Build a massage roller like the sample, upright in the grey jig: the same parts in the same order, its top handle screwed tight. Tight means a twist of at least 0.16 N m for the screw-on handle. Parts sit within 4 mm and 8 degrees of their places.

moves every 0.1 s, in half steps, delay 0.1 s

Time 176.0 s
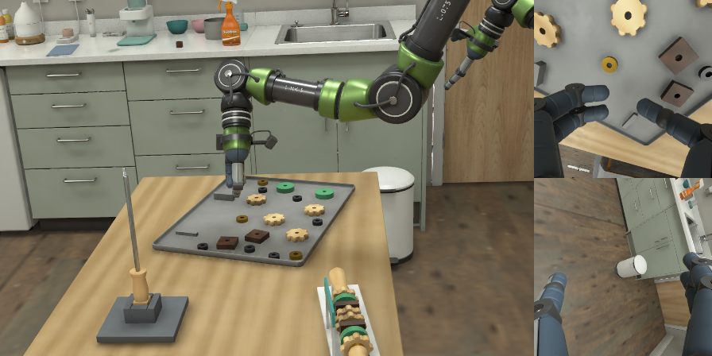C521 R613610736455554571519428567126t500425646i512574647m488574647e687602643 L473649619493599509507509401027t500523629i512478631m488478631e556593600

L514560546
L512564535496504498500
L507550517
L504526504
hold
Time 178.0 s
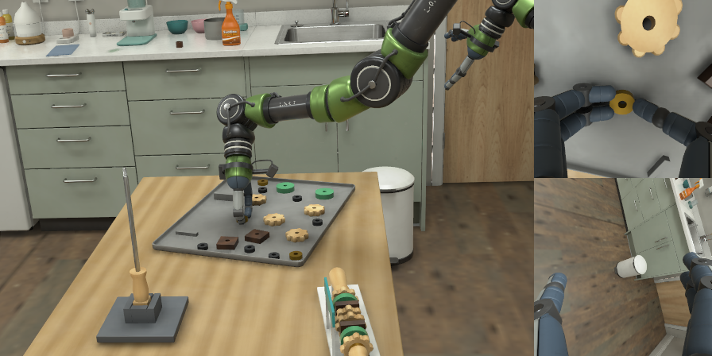C521 R613610736455554571519428567126t500425646i512574647m488574647e687602644 L475669627500600500494500400017t500518629i512484631m488484631e550588607

Lt500495498i500503498
hold
hold
L503490500
L501474499
L500450494
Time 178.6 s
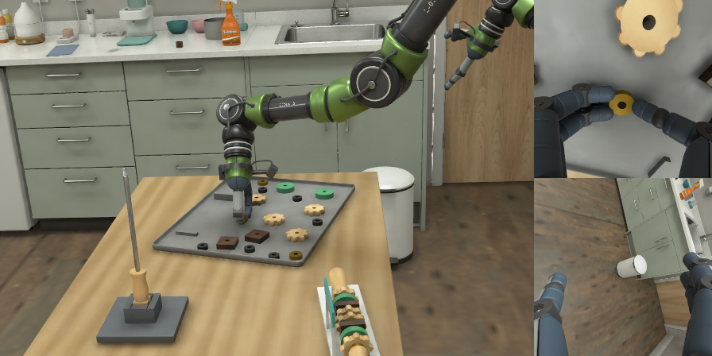C521 R613610736455554571519428567126t500425646i512574647m488574647e687602644 L475669627500600500493500400016t500517628i512484630m488484630e550588607

L498428486
L491412465
L482404444
L473404425
L468410413
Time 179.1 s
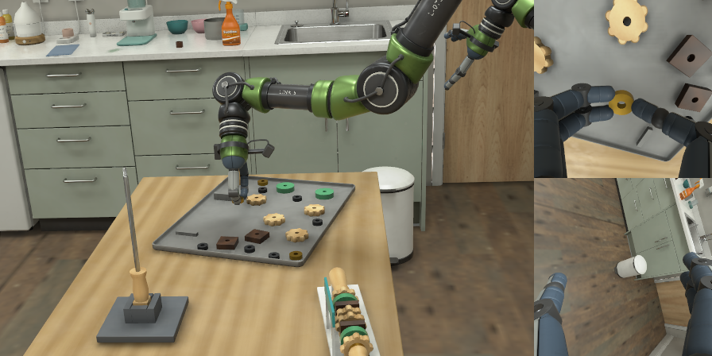C521 R613610736455554571519428567126t500425646i512574647m488574647e687602643 L473654622500600500493500400016t500517628i512484630m488484631e553591603

L466416405
L465418403
L465418403
L465416403
L465416403499502501500
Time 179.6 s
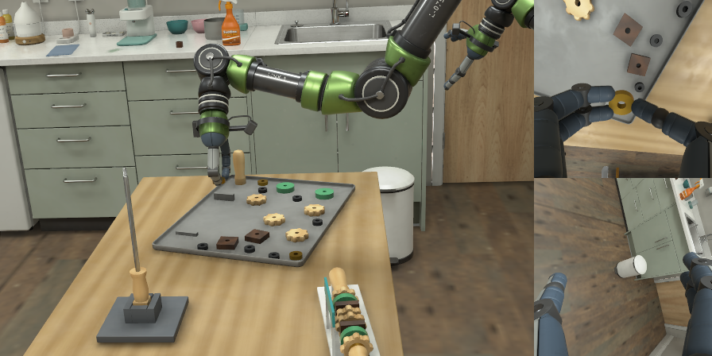C521 R613610736455554571519428567126t500425646i512574647m488574647e687602643 L465635602500600501493501400016t500517628i512484630m488484631e549590596

L466416402t500497499m500504497
L467418403
L467418403
L466418405
L465416403
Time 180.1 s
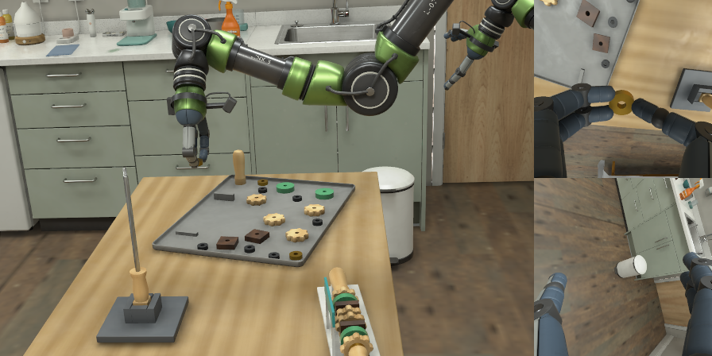C521 R613610736455554571519428567126t500425646i512574647m488574647e687602643 L457617581500600500493500400017t500517628i512484630m488483630e541586590

L465416403
L466416402
L466418402
L465422400
L462434394
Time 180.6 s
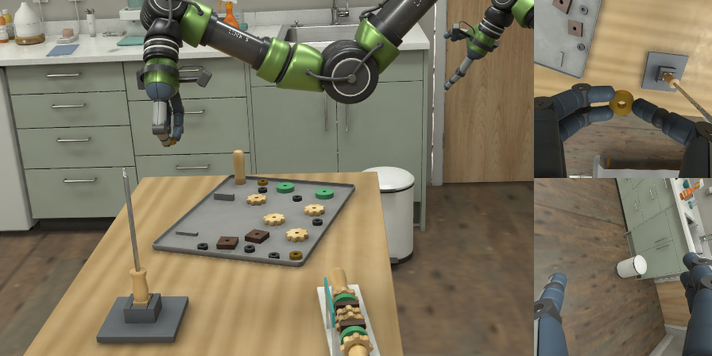C521 R613610736455554571519428567126t500425646i512574647m488574647e687602643 L449600559500600500493500400017t500517628i512484630m488483630e530577581

L463450389500502500500
L460470386
L463488389
L469500407
L478506434
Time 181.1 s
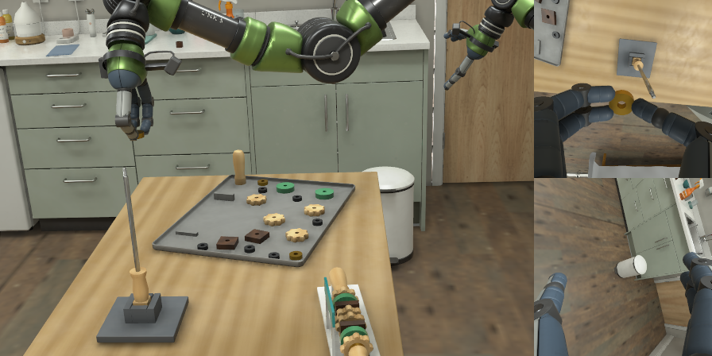C521 R613610736455554571519428567126t500425646i512574647m488574647e687602643 L439590535501600501492501400017t500517628i512484630m488483630e520564569

L489504464
L498502486
hold
hold
hold
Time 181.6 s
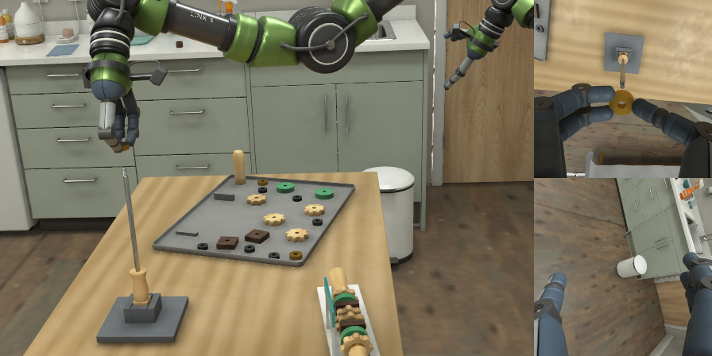C521 R613610736455554571519428567126t500425646i512574647m488574647e687602644 L436591527501600500492500400017t500517628i512484630m488483630e518559564

L504516499499500501500
L504534499
L506542500
L506538500
L506534500
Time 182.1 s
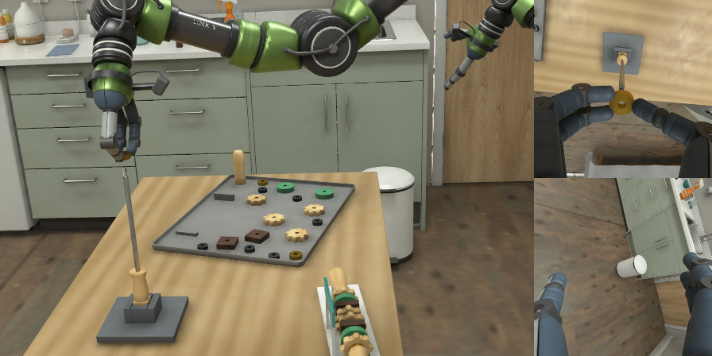C521 R613610736455554571519428567126t500425646i512574647m488574647e687602644 L436596526500600500492500400017t500517628i512484630m488483630e519561565

L503530500
L503530500500500503500
L503530500501500507500
L506534500501500516500
L507538499501500526500
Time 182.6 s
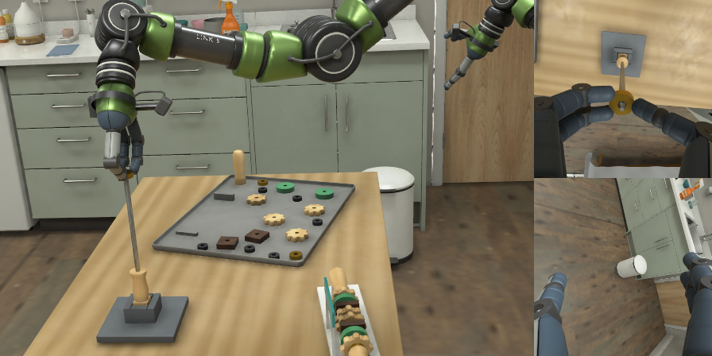C521 R613610736455554571519428567126t500425646i512574647m488574647e687602644 L436604527499600500492500400017t500517628i512484630m488483630e521564565

L507546499502500536500
L507552499505500541500
L507556499504500544500
L506560500504500544500
L506570500505500539500
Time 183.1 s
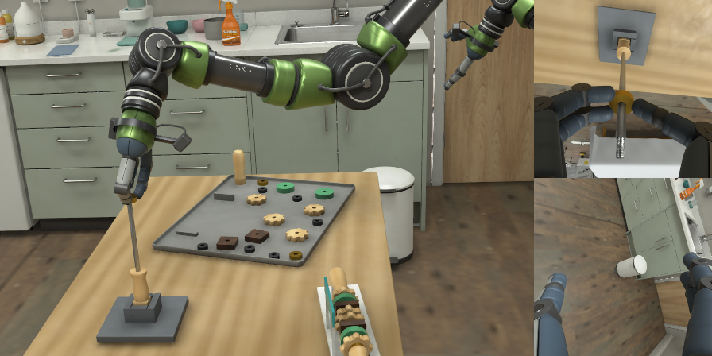C521 R613610736455554571519428567126t500425646i512574647m488574647e687602644 L436614526474597502492500400016t500517628i512484630m488484630e534578566

L504582499502500530500
L503596500502500520500
L503604500
L503592500
L503570500t500497499i500503499m500503499
